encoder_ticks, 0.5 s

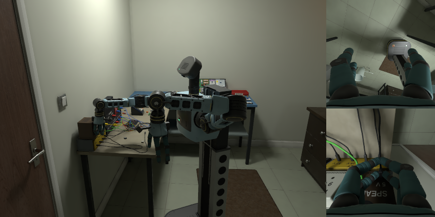R joints 74 48 -63 65 70 -95 -50, 590 -389 926, 7 -4 -100, 45 89 -1, 0, tips 19 -5 127, 19 4 128, -19 10 130, -19 -10 130. L joints -6 122 22 104 124 -94 113, 409 362 1131, 1 0 -100, -1 -100 0, 112, tips 19 66 131, 19 -66 131, -19 -66 131, -19 66 131. Torso joints 670. Base. Camera 678 1172 1600, -32 -89 -31, -94 35 -1
2887,2590,1327,2785,2850,971,1474,0,19,-5,127,19,4,128,-19,10,130,-19,-10,130,1977,3438,2302,3226,3463,974,3332,112,19,66,131,19,-66,131,-19,-66,131,-19,66,131,670,0,0,2048

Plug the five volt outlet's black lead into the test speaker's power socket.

2891,2576,1326,2756,2845,975,1459,0,19,20,110,19,-32,94,-19,-32,93,-19,33,93,1961,3450,2309,3218,3469,981,3331,112,19,66,131,19,-66,131,-19,-66,131,-19,66,131,670,0,0,2048
